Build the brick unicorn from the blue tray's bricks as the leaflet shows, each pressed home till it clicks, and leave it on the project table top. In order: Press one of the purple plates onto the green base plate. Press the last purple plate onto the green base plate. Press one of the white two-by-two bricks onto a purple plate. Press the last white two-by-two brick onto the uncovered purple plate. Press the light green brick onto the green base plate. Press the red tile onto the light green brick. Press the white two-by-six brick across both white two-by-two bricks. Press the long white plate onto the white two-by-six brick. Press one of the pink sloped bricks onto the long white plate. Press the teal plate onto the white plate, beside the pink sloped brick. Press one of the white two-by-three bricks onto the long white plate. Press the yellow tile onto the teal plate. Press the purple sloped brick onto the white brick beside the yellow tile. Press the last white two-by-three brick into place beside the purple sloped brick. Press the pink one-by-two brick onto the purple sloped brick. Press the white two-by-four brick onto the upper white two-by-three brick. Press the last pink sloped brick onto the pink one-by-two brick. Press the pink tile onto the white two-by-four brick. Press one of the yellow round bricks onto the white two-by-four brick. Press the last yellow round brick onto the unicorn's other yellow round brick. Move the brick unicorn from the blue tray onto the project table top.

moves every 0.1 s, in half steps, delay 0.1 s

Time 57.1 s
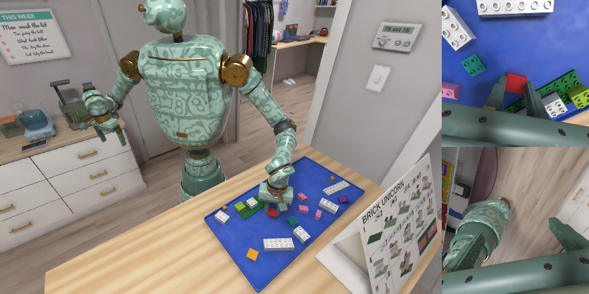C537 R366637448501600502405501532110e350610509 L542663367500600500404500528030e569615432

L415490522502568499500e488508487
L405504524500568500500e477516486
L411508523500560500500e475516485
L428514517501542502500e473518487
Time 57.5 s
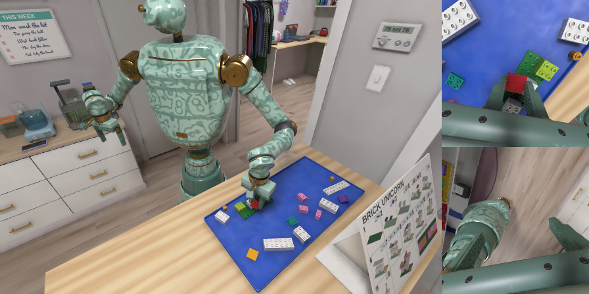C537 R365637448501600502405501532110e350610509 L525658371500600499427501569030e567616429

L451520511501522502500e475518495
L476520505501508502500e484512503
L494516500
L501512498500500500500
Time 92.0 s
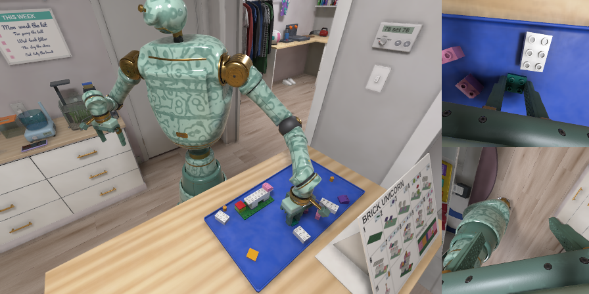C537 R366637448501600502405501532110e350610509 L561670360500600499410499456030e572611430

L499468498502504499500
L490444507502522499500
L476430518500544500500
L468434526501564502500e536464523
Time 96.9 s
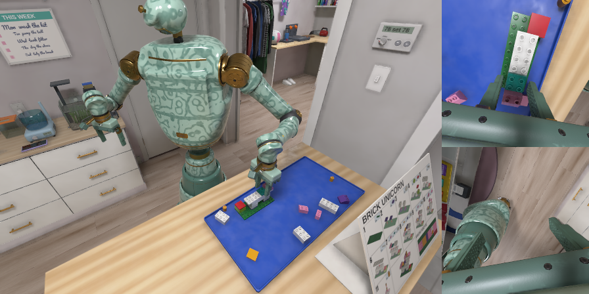C537 R366637448501600502405501532110e350610509 L536653384498600499444500583041e576610444

L540464446502460501503e525460459
L549480433502442499500e515470460
L549502433502430499500e507482467
L546514436500424500500e502488470
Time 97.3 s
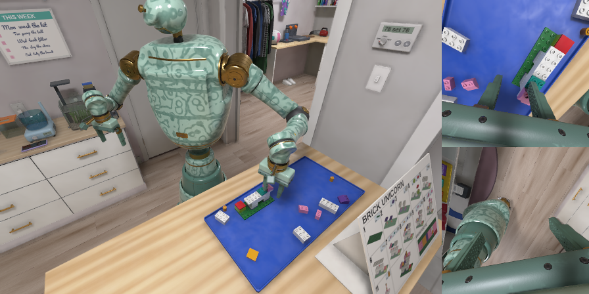C537 R366637448501600502405501532110e350610509 L544647374498600500419498559044e580604436

L542520439500424500500e499492475
L543526441500424500500e494498475
L543530443499424498500e491502476
L545536441499426498500e486506475
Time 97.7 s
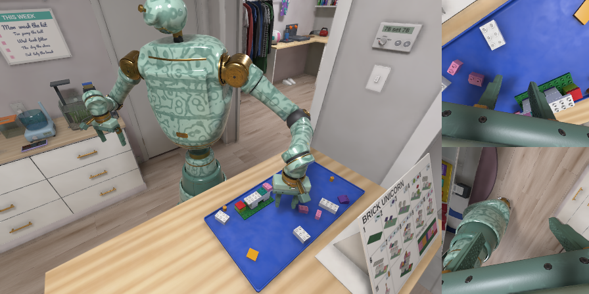C537 R366637448501600502405501532110e350610509 L553651362498600500400498505044e579603429

L544538439499428498500e481510472
L543540441500436500500e479512471
L540540446500450500500e477510473
L530534460499470498500
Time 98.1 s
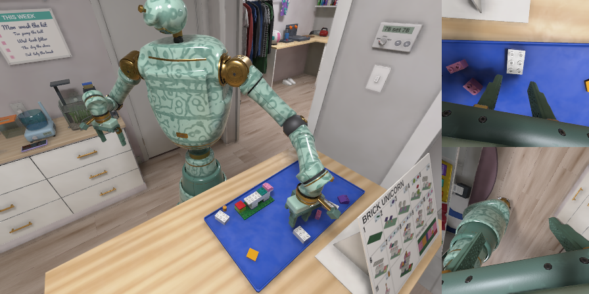C537 R366637448501600502405501532110e350610509 L562658350499600501410499456044e573606420

L517526474498488499500
L509518487498498499500
L504510493
hold
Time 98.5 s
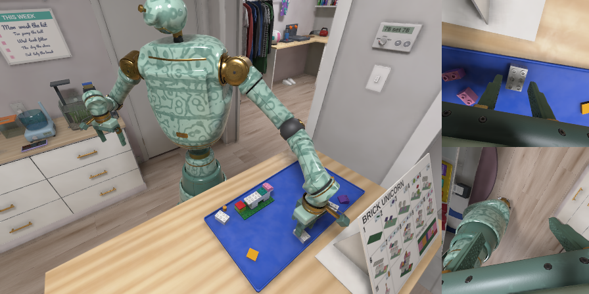C537 R366637448501600502405501532110e350610509 L565662346499600500415500448044e570607416

hold
hold
hold
L503516495
L501524496500502500500
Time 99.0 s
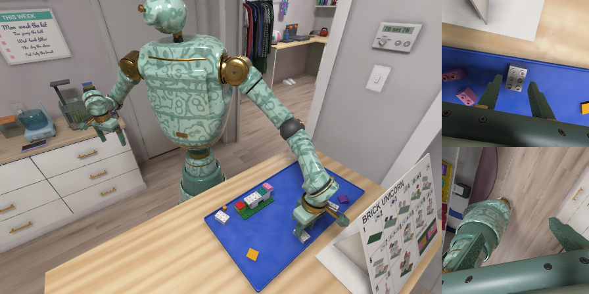C537 R366637448501600502405501532110e350610509 L565662346500600500414500448044e569607416

L503530495
L503532495
L503528495
L503520495
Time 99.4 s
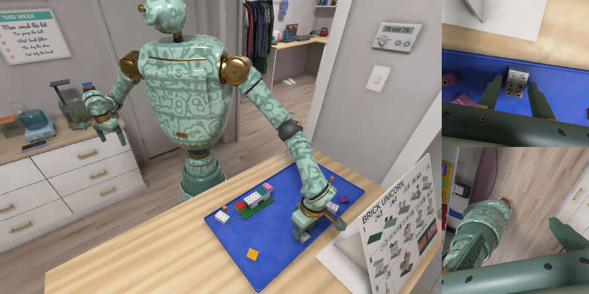C537 R366637448501600502405501532110e350610509 L565667346500600500414500449044e568608416

hold
hold
hold
L503506495500500500460
L503506495500500500460
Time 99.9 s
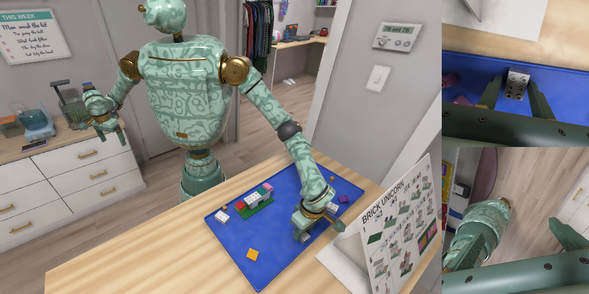C537 R365637448501600502405501532110e350610509 L565669346500600499414500449044e567609416

L503506495500500500460
L503504495500500500490
L502504493500500500490
L503506495500500500490
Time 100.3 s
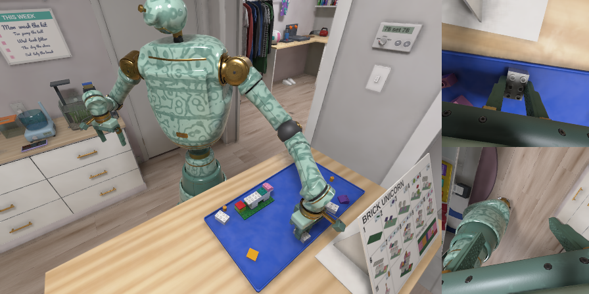C537 R366637448501600502405501532110e350610509 L565669346500600499414500449030e567609416

hold
L503506495
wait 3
L499488496
L492470502502506499500
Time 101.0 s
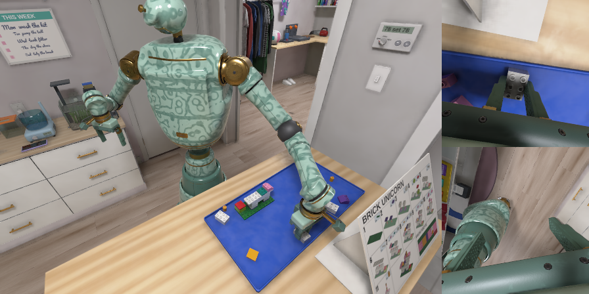C537 R366637448501600502405501532110e350610509 L565668346500600499414500449030e567609416

L471458521502528499500
L447452539501552502500
L437454546502568501500e535486540
L437462546502576501500e528486529
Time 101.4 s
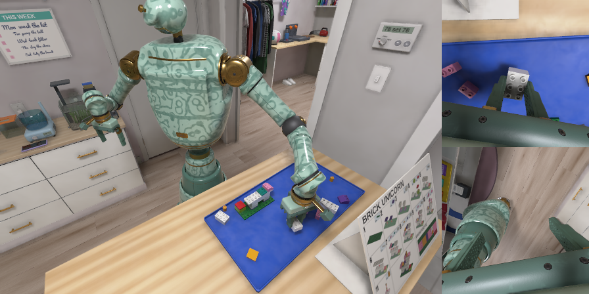C537 R366637448501600502405501532110e350610509 L557658352500600499403500474030e573606421

L438468544502580501500e524482524
L441470541502580501500e522480516
L442472543502580501500e518482511
L439474546502580499500e517484507
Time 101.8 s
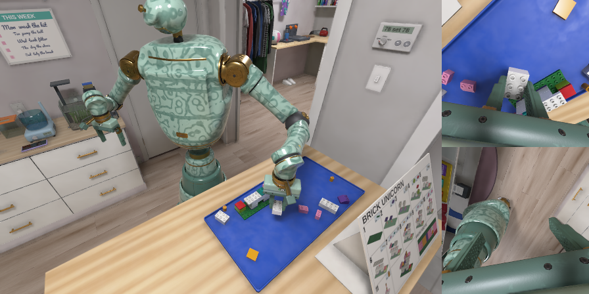C537 R365637448501600502405501532110e350610509 L545650361499600499403500525030e576604425

L431486550500578500500e508492506
L430502552501572502500e498506507
L442520544502554501500e490518507
L461534529502532501500
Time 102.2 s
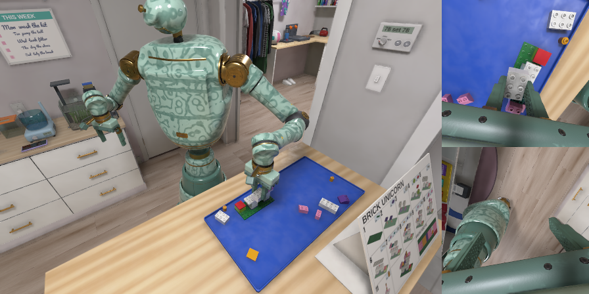C537 R365637448501600502405501532110e350610509 L530646372499600499432500574030e577604427

L481532512500514500500
L494522502
L501514498
hold
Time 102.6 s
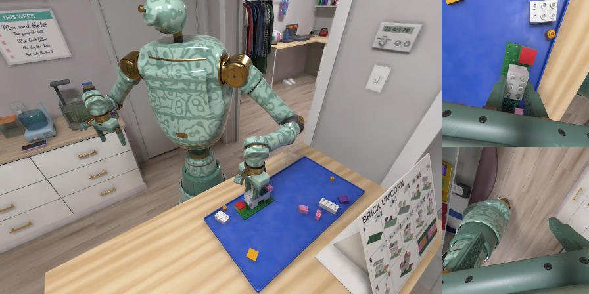C537 R366637448501600502405501532110e350610509 L524652377499600500444500583030e574609429

hold
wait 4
L501508496
L501512496500502500500
L501516498
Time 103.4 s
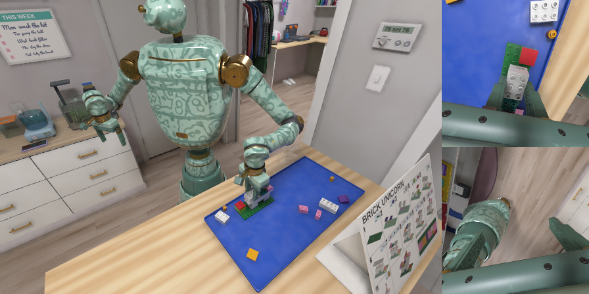C537 R366637448501600502405501532110e350610509 L524652377499600500444500583030e573610429

L501516498
hold
hold
hold
L503516497
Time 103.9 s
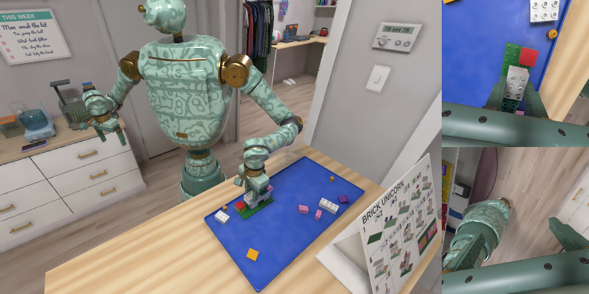C537 R366637448501600502405501532110e350610509 L524653377499600499445500583030e573610430

L504522499
L504526499
L504528499e489514514
hold
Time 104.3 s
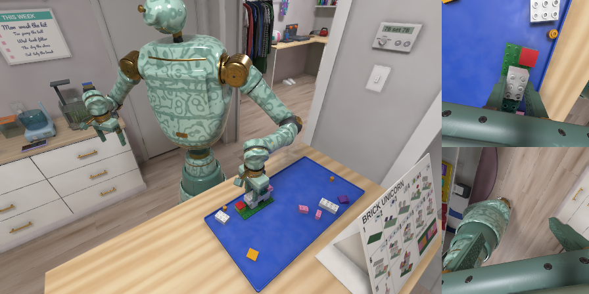C537 R365637448502600502405501532110e350610509 L524654377499600499445500583030e573611430

hold
L504532499
L504534499
hold
L504534499502500499500
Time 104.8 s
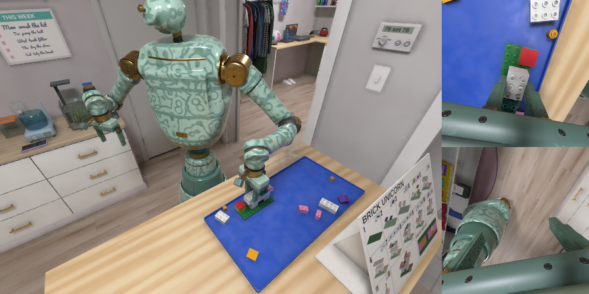C537 R365637449502600502405501532110e350610509 L524654377498600499445500583030e572611430

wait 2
L504520499
L501510498502500499511
L501506498
hold
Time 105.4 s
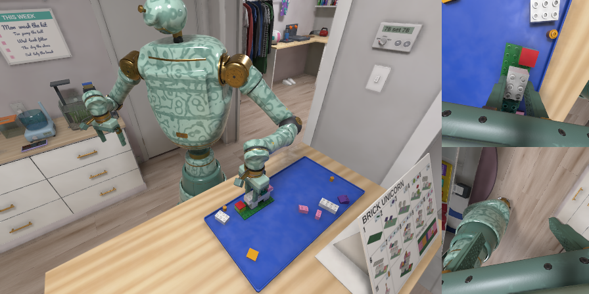C537 R365637448501600502405501532110e350610509 L524654377498600500445499583035e572611430

hold
L501500498
L503488495
L503472491
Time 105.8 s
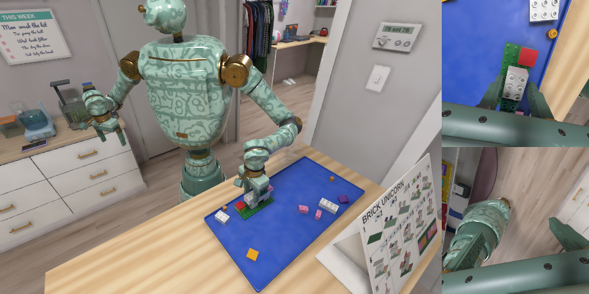C537 R365637448501600502405501532110e350610509 L524654377498600500445499583041e573611430

L501456468500494500500e512466457
L497450442500486500503e502466437
L496472416500476500500e480480427
L496502397500468500500e458500429
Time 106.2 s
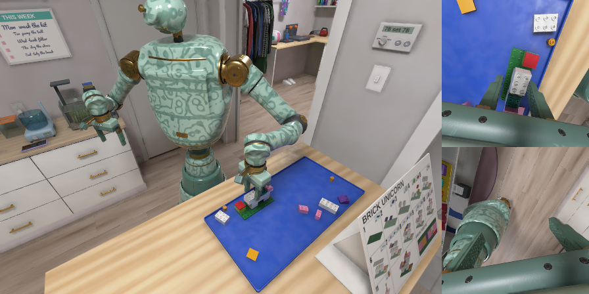C537 R365637448501600502405501532110e350610509 L524645371499600500441499580042e574605421

L494522389500464500500e441514436
L494532389500462500500e430520440
L494542391500464500500e425520445
L494550397498468499500e425514452
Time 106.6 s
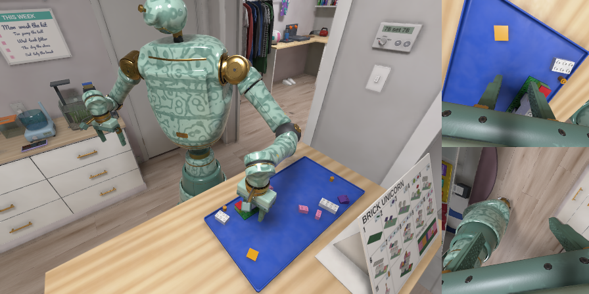C537 R366637448501600502405501532110e350610509 L522647348499600501422499563044e561608407

L496558418498478499500e435512465
L497562442498486499500
L500554466
L502540485
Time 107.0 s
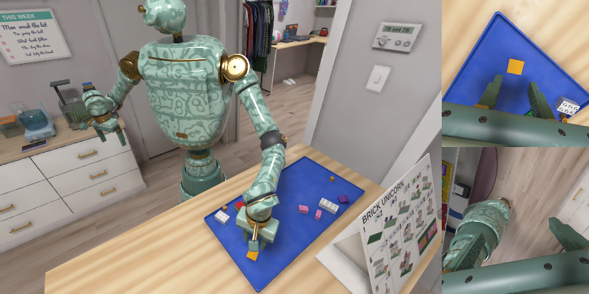C537 R366637448501600502405501532110e350610509 L521658332500600501412499548044e547610397

L502524493
hold
L501508496
hold
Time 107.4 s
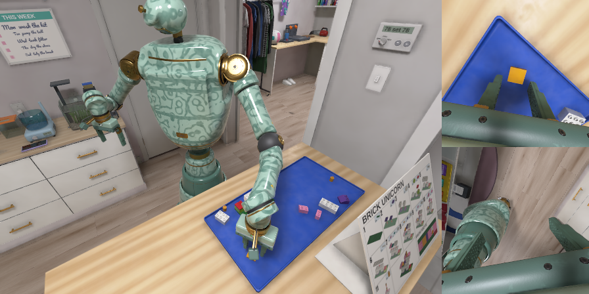C537 R366637448501600502405501532110e350610509 L521662330500600500412500547044e545610397

hold
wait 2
L500508494
hold
hold
